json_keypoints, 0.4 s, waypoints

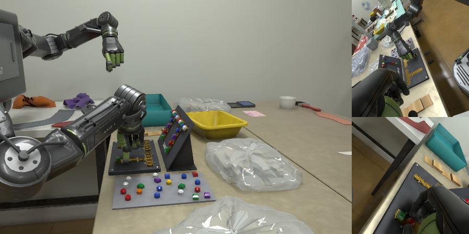R 399 -26 774, 0 0 -100, -2 100 0, 8, tips 18 30 107, 18 61 109, 7 44 70, -10 41 62, -21 40 56. L 342 338 997, 0 0 -100, -17 99 0, 17, tips 17 -25 106, 17 -70 108, 6 -44 74, -10 -40 66, -21 -39 59. Base. Camera 420 -847 1098, 15 96 -23, 99 -15 0
{"right": {"points": [399.5, -27.0, 894.2, 399.6, -40.2, 774.1, 399.1, -12.6, 774.2], "thumb": [18.0, 29.8, 107.2], "index": [17.8, 61.1, 108.6], "middle": [6.7, 43.5, 69.7], "ring": [-9.8, 41.3, 61.7], "little": [-21.3, 40.2, 55.7]}, "left": {"points": [342.6, 337.5, 1117.3, 339.1, 356.3, 997.4, 345.3, 319.7, 997.2], "thumb": [17.0, -24.6, 106.4], "index": [17.1, -69.9, 107.9], "middle": [6.4, -43.5, 73.8], "ring": [-9.9, -40.1, 65.9], "little": [-21.2, -38.9, 59.3]}, "base": [0.0, 0.0, 0.000]}

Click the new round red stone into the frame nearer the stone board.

{"right": {"points": [403.9, -38.6, 905.6, 404.2, -53.7, 785.5, 403.6, -22.3, 785.7], "thumb": [18.0, 27.8, 106.5], "index": [17.7, 65.8, 108.4], "middle": [6.7, 43.5, 73.2], "ring": [-9.8, 41.2, 64.7], "little": [-21.4, 40.2, 58.2]}, "left": {"points": [342.4, 337.4, 1117.5, 339.0, 356.4, 997.6, 345.2, 319.5, 997.4], "index": [17.1, -70.1, 107.9], "middle": [6.4, -43.3, 73.7], "ring": [-9.9, -40.1, 66.1], "little": [-21.1, -39.4, 58.6]}, "base": [-0.2, -0.2, 0.000]}
